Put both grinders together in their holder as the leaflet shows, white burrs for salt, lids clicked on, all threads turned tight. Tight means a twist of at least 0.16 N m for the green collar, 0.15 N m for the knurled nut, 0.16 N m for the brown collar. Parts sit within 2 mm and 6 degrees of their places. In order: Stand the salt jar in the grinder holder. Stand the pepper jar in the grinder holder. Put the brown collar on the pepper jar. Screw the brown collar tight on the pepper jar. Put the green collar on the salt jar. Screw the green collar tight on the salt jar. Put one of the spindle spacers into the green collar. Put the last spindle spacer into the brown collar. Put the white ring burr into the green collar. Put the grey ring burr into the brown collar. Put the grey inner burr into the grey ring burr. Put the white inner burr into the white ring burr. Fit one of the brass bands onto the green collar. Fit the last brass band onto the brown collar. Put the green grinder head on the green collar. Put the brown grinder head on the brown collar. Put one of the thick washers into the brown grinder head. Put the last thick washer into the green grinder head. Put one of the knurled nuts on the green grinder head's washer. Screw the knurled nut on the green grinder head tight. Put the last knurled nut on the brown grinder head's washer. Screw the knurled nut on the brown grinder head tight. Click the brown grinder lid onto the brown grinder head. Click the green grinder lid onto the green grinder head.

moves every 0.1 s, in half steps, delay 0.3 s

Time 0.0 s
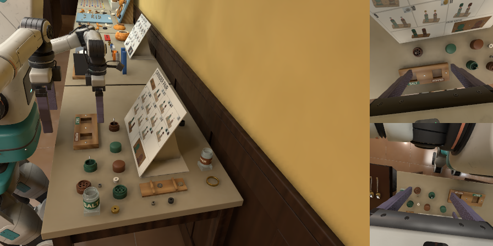C530 R410617435500600500471500596128e410565361 L429644497500600500529500404128e400585566

hold
R500494500 L500494500
R500482500e500482500 L500482500e500482500
R500466500e500464500 L500464500e500464500
R500454500e500456500 L500454500e500456500
R500450500e500456502 L500452500e500456498
R500454500e500458502 L500456500e500456500
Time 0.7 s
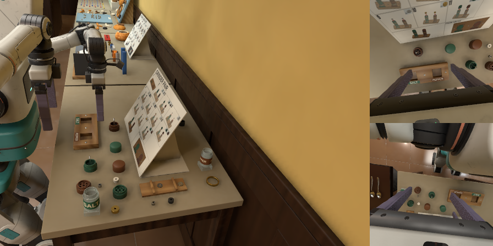C530 R410614435500600500471500596128e410564361 L429641498500600500529500404128e400584566

R500460500e500458500 L500458500e500458500
R500468500e500460498 L500466500e500462500
R500482500e501472498 L500482500e502476501
hold
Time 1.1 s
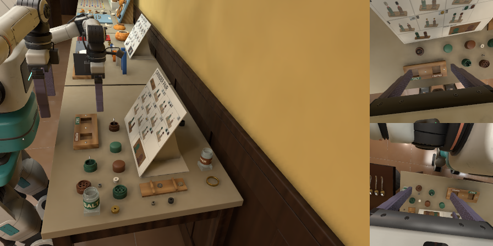C530 R410603435500600500471500596128e410554362 L429630498500600500529500404128e400574566

hold
hold
hold
R500498500500500500460
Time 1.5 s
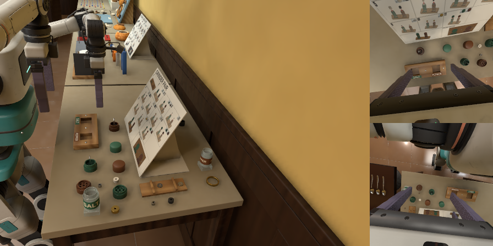C530 R410600435500600500471500596128e410548361 L429627498500600500529500404128e401568566

R505500495500502500460 L500494506500494500500
R513506486500506500460 L498490517500486500500
R530528472500512500500 L495492538500470500500
R549550455500518500460 L493496562500454500500
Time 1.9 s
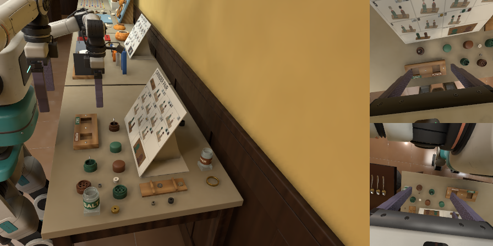C530 R410600435500600500471500596128e410548361 L429627498500600500529500404128e401568566

R562570441500524500462 L491500579500442500500
R567582436500526498500 L488504585500434500500
R570588433500528498500 L487508590500430502500
R572590433498528499500 L488508592500430502500e440502556
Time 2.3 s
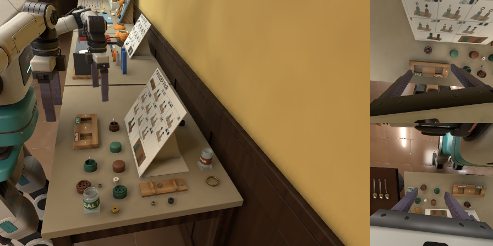C530 R418608427499600500482499598088e410556356 L428625508501600500555500416128e396568573

R571590431498528499500 L489506589500430502500e436498551
R570588433499528496500 L489506589500430500500
R563582439499524496500 L487508590502432500500
R553576450498520499500 L487508590502432501500
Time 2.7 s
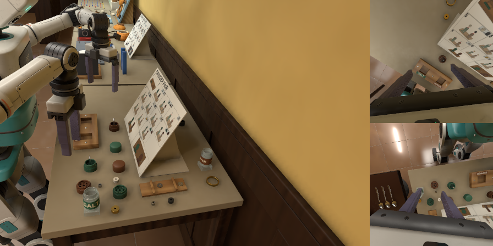C530 R434628412499600501503500600065e406576346 L425627528500600500590500457128e383569587

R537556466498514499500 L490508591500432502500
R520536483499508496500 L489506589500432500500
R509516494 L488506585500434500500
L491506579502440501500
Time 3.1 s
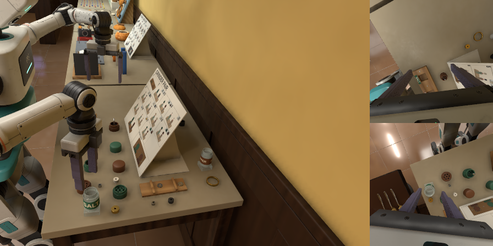C530 R446645400498600500521500598065e400586342 L423629548500600500600500509128e369571597

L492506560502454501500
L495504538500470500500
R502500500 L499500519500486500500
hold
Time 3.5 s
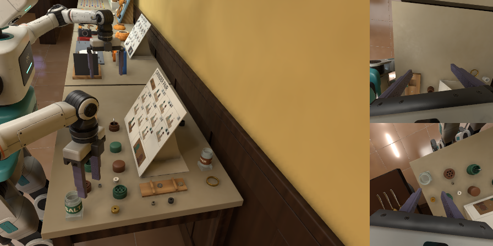C530 R448649399500600500523500597065e399588342 L420630566500600500584500555128e357575603

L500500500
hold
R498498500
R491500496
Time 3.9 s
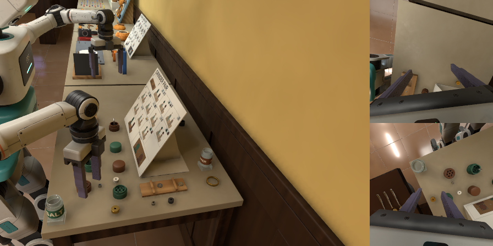C530 R448649398500600500523500597065e399588342 L420630570500600499578501563128e354576603

R481500490
R465500484
R454500481
R449500478
R449500478
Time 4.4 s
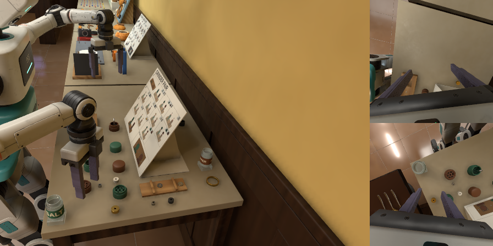C530 R446649397500600500523500597065e397589341 L420630570500600500578500562128e354576604

R461500483
R475500490499500502500
R488502495
hold
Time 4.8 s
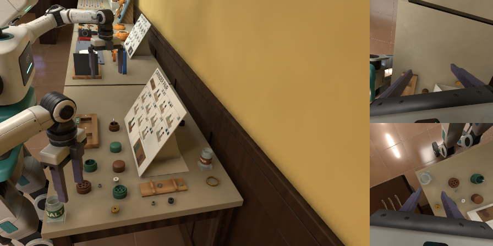C530 R435648393501600500523499597065e385598338 L420630570500600500578500562128e354576603

hold
hold
hold
R498494499500496502500
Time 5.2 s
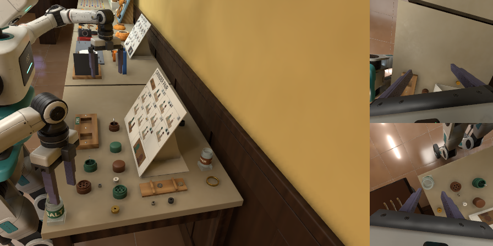C530 R432649391500600500523500597065e382600338 L420630570500600500578500562128e354576603

R493488498501492504500
R486486495502480508500
R480488493501468512500
R477496489501462514500
R479506489499464515500
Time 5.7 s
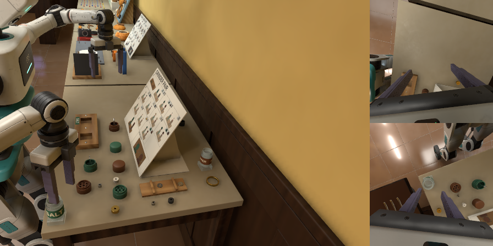C530 R431647391499600500520500598065e383600338 L420630570500600500578500562128e354576603

R486512493499476511500
R493512496500488506500
hold
R498502499
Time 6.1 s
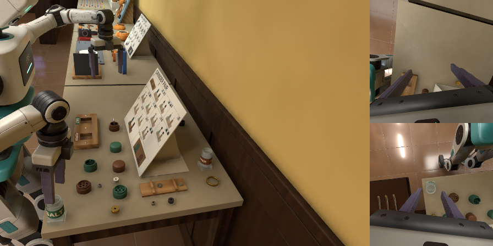C530 R426646389489599499493500600065e383599338 L420630570500600500578500562128e354576603

hold
hold
hold
R500510502
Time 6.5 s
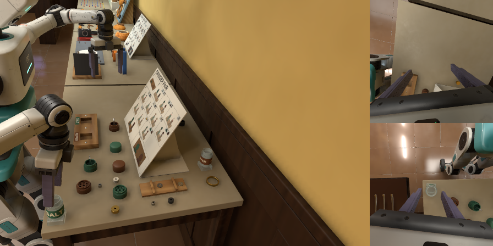C530 R425648388486599498488500599065e383599338 L420630570500600500578500562128e354576603

R500522502
R498532500
R498540499
R500542500
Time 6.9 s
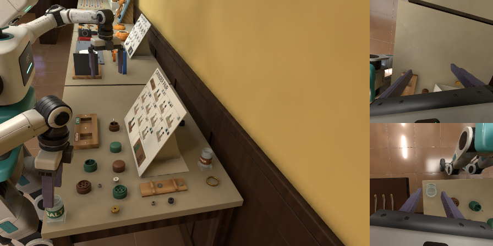C530 R425650388486599498488500599065e383599338 L420630570500600500578500562128e354576603

R502538500
R502526500
R500516500500500500474
hold
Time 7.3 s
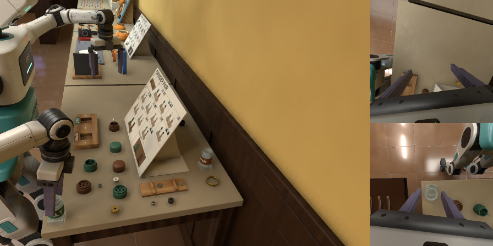C530 R425658388486599498488500599065e381599337 L420630570500600500578500562128e354576603

hold
R500500502
hold
R500500500
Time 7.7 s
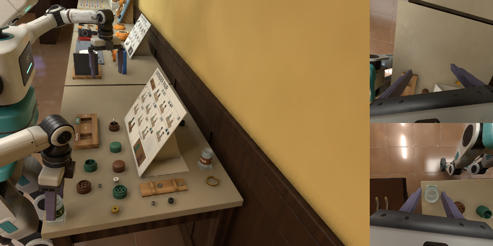C530 R425661388486599498488500599065e381599337 L420630570500600500578500562128e354576603

hold
R500492506500502500500
R498486517500506500500
R494482543500514500500
R491480572500524500500
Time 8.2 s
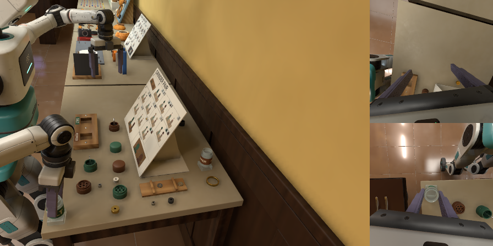C530 R425661388486599498488500599045e381599337 L420630570500600500578500562128e354576603

R487482598500532500500
R483488615502538500500
R481492622502540500500
R481492624502540501500e615436566
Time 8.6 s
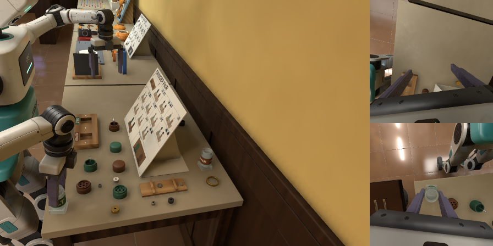C530 R424658398486599499499501600045e388595338 L420630570500600500578500562128e354576603

R483492624504540501500e610436584
R485492623504540499500e600442597
R483492624502542500500e593452609 Le498492500
R483492624502542501500e580454622
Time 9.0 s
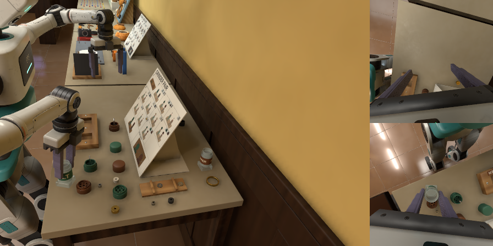C530 R420656424487599502528501596045e413581349 L420630570500600500578500562128e354576603

R483492624504540501500
R485490623504540499500
R486490625504542499500
R486492625504542499500e522474629
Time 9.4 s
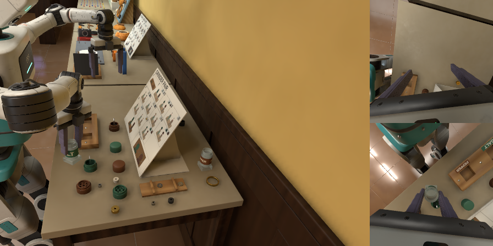C530 R416654451488599506557501582045e434569375 L420630570500600500578500562128e354575603

R486492625502540500500e509476628
R485490623502540500500e497482622
R485490623504540501500e487488614
R487492621504540499500
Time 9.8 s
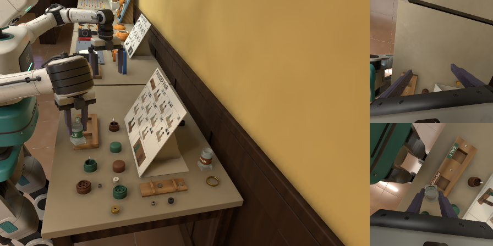C530 R413653478492599510579500561045e443563404 L420630570500600500578500562128e354575603

R489496606502534500500
R491500587502528500500
R494504559504520499500
R498506535504512499500
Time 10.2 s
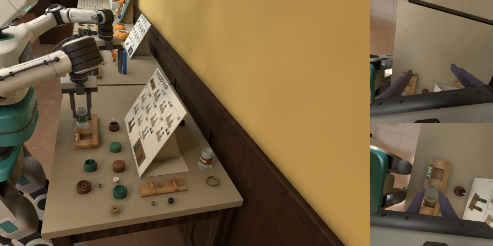C530 R409651504495599512594501534045e440560431 L420630570500600500578500562128e354575603

R502504518502506500500
R502502508
hold
hold
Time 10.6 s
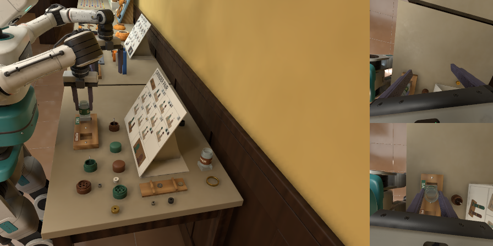C530 R407652518497599513598500519045e436561443 L420630570500600500578500562128e354575603

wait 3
R500500500
R499504502
R499508502
R500508500500502500500
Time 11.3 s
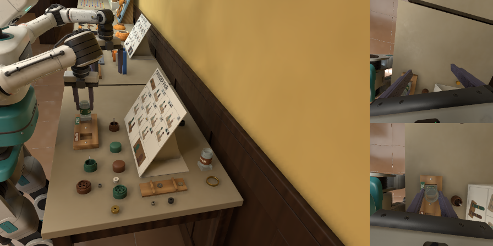C530 R407653519497599514598500518045e436561444 L420630570500600500578500562128e353575603

R500510500
R500510500
R500510500
R500510500
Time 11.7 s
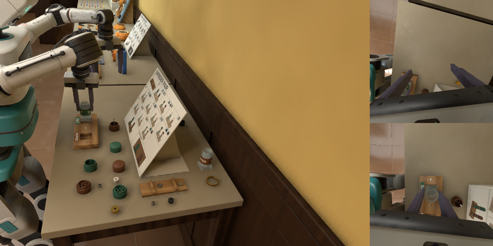C530 R407654519498599514598500518045e436562445 L420630570500600500578500562128e353575603

R500512500
R500510500
R500510500
R500510500
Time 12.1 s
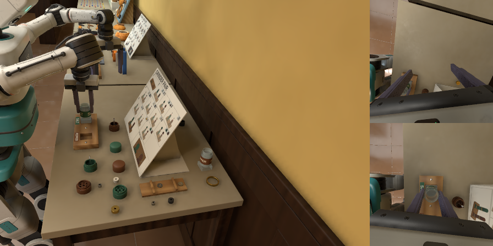C530 R407656519497599514598500517045e436563446 L420630570500600500578500562128e353575603

R500510500
hold
hold
R500502500500500500511
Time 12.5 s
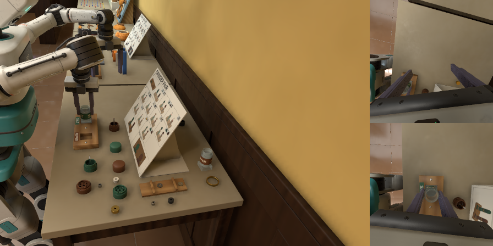C530 R407659520498599514598500517045e436564446 L420630570500600500578500562128e353575603

hold
hold
hold
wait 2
R500498498
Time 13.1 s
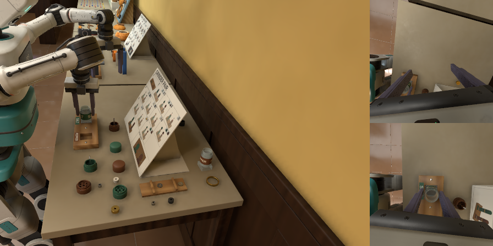C530 R407660520498599514598500517056e436565446 L420630570500600500578500562128e353575603

R500490500
R500478500
R500464500
R500450500
R500446500
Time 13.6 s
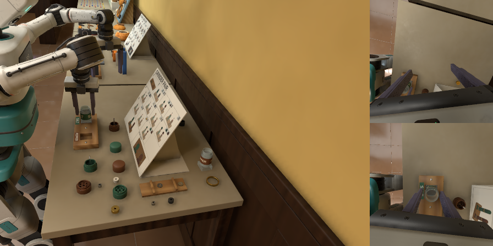C530 R407658519498599514598500517056e436564446 L420630570500600500578500562128e353575603

R500450500
R500462500
R500476500
hold
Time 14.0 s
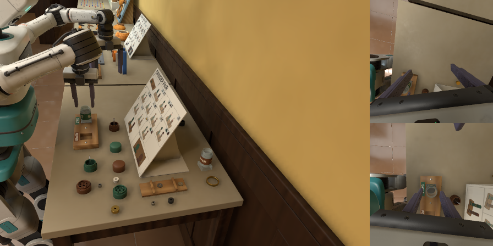C530 R407647519498599514598500517056e436560444 L420630570500600500578500562128e353575603

R500498500
hold
hold
B500500502
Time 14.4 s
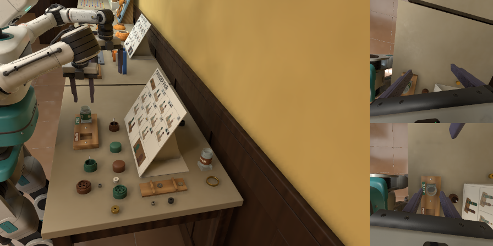C530 R407643519498599514598500517056e435557442 L420630570500600500578500562128e353575603

B500500511
B500500526
B500500542
R499500502 B500500555
L499500502 B500500563
L498500500 B500500565
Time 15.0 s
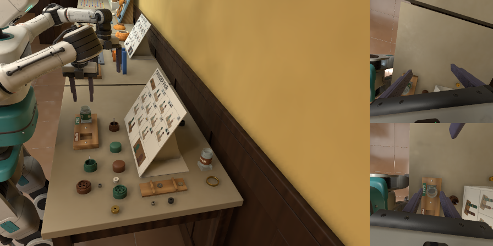C530 R405643522497599514598500521056e436557446 L416630573500600500576500565128e348575604

R500500500500498500500 B500500561
B500500553
R500500500500500500500 B500500540
B500500524
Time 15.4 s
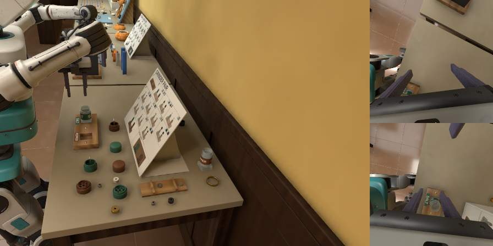C530 R394643533495599513592500539056e438558464 L395630585500600500562500578128e323575603

R502500500 L502500500
R503500497 L504500499
hold
hold
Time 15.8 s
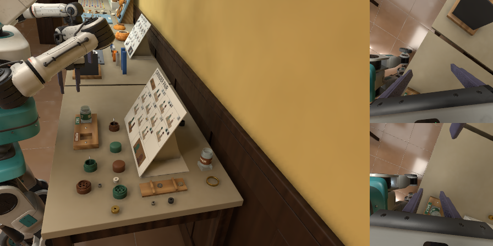C530 R385643539493599512586500551056e438558477 L379630591500600499552500585128e306575599

hold
R506488499500502500510
R516472498500506500500
R536448495500512500500
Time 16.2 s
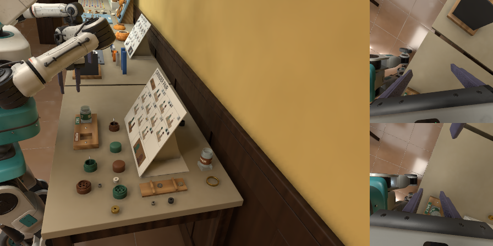C530 R385643539493599512586500551056e438558476 L380630591500600500552500585128e306575599

R556426494500518500500
R574414492500522500500
R582410490500524500500
R584408489500526500500
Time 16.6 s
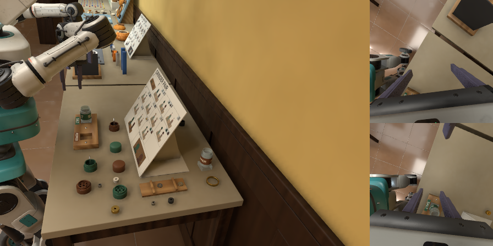C530 R389637538494599512588500547064e440555473 L380630591500600500552500585128e306575599

R584406491500528500500
R584406491500528500500
R586410489500526500500e497472462
R588420482502528500500
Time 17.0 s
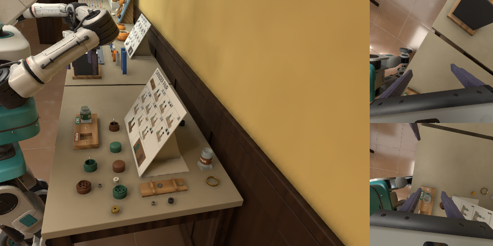C530 R407617536496599514596500529066e445549460 L380630591500600500552500585128e306575599

R593434477501532498500
R602458464500536498500
R608480455500538500500
R613492447502540500500
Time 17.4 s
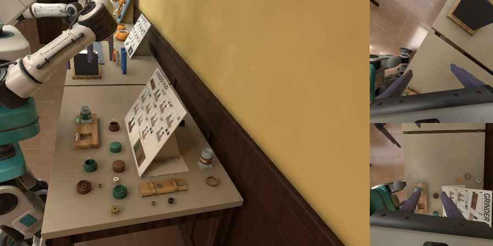C530 R426597534498599516600501508066e445543451 L380630591500600500552500585128e306575599

R616498444501542498500
R614500445500542498500
R614502445500542498500e509506463
R616502442500542498500e506506468
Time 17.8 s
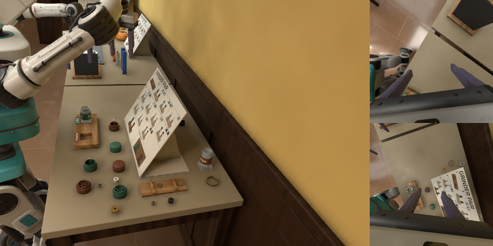C530 R450590524503599517598501479066e449544440 L380630591500600500552500585128e306575599

R616498442501542498500e508510475
R616500442501542498500e509512485
R614504443500542498500e505510495
R607512442500540498500
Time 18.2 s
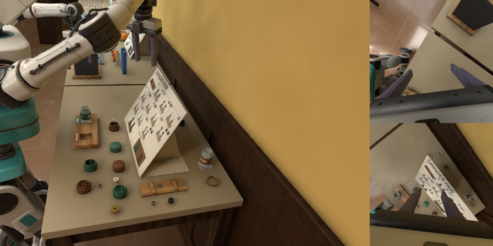C530 R476590511508598515586501449066e452546432 L380630591500600500552500585128e306575599

R597524443499538496500
R584552442499534496500
R572574443501528498500
R564588441501526498500
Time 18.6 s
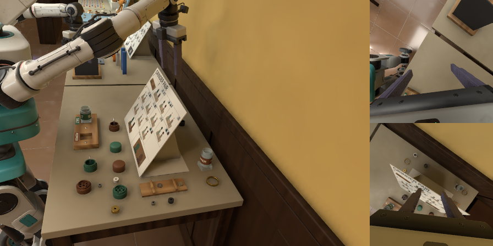C530 R501591498513598512565501424066e453549430 L380630591500600500552500585128e306575599

R557594440500526498500
R556596443500526498500
R556596443500526498500
R557596440501524498500
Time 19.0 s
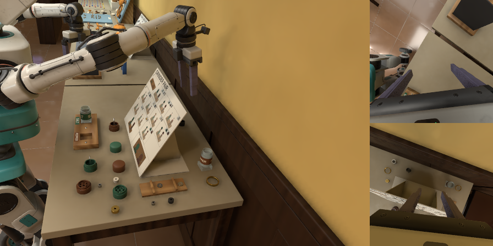C530 R518607485517598509545501411066e458557424 L380630591500600500552500585128e306575599

R555596441501524498500
R549592449500522498500
R541580459500518498500
R528558472500512498500
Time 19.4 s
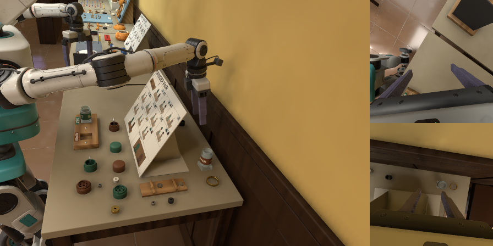C530 R531628472519598506527500404066e461567419 L380630591500600500552500585128e306575599

R515536484500506498500
R505516495
hold
hold
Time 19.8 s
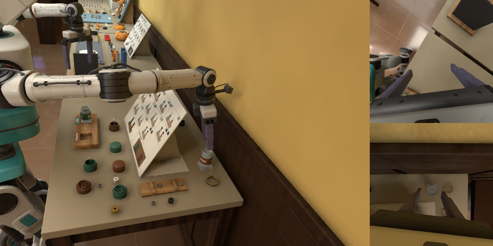C530 R540646463520598503513500401066e463575420 L380630591500600500552500585128e306575599

hold
R500500500500502500500
hold
R500500500500500500500
hold
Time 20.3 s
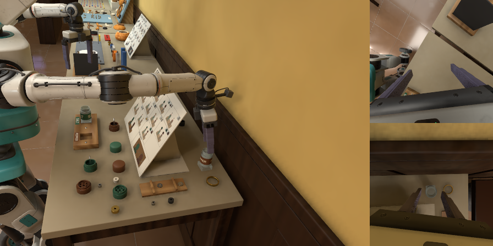C530 R540648462521598502512500401066e463576419 L380630591500600500552500585128e306575599

hold
R496508501e500496500
R494520501e499498496
R496532501
R498540499
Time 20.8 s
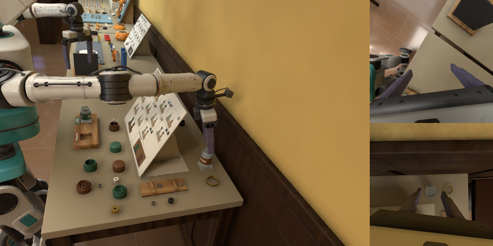C530 R540648462521598502512500401066e463576419 L380630591500600500552500585128e306575599

R500542498
R500540500
R500528500
R500516500
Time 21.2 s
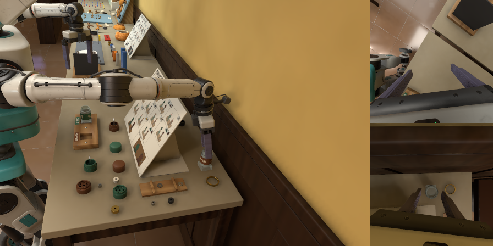C530 R539656462521598502512500401066e464578419 L380630591500600500552500585128e306575599

R500506500
hold
R500500500500500500473
hold
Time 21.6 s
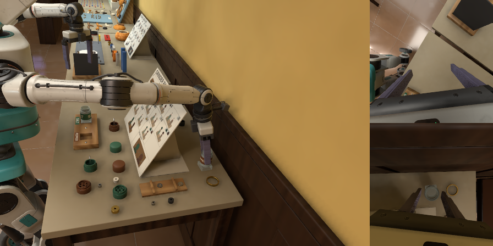C530 R539661462521598502512500401066e464581419 L380630591500600500552500585128e306575599

hold
hold
hold
hold
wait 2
